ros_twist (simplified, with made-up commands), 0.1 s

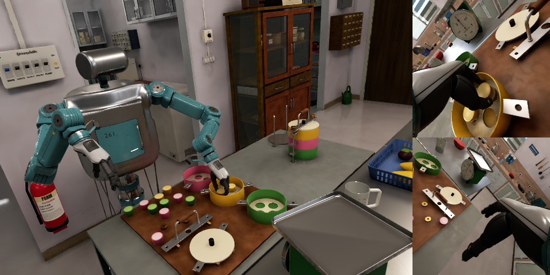R 561 -141 301, 0 0 -100, 94 35 0, 96, tips 15 -12 123, 21 106 124, 4 106 125. L 541 286 57, 0 0 -100, -98 -21 0, 23, tips 15 -20 124, 15 -72 125, 6 -45 63. Base. Camera 1383 -194 714, -82 43 -38, 50 86 -11

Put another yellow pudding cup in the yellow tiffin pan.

right_twist: {linear: {x: 0.000, y: 0.000, z: 0.000}, angular: {x: 0.00, y: 0.00, z: 0.00}}
right_gripper: {position: 0.096}
right_thumb: {thumb_x: 0.000, thumb_y: 0.000, thumb_z: 0.000}
right_index: {index_x: 0.000, index_y: 0.000, index_z: 0.000}
right_middle: {middle_x: 0.000, middle_y: 0.000, middle_z: 0.000}
left_twist: {linear: {x: -0.001, y: -0.001, z: -0.044}, angular: {x: 0.00, y: 0.00, z: 0.00}}
left_gripper: {position: 0.008}
left_thumb: {thumb_x: 0.000, thumb_y: 0.000, thumb_z: 0.000}
left_index: {index_x: 0.000, index_y: 0.000, index_z: 0.000}
left_middle: {middle_x: 0.000, middle_y: 0.000, middle_z: 0.000}
cmd_vel: {linear: {x: 0.000, y: 0.000}, angular: {z: 0.00}}
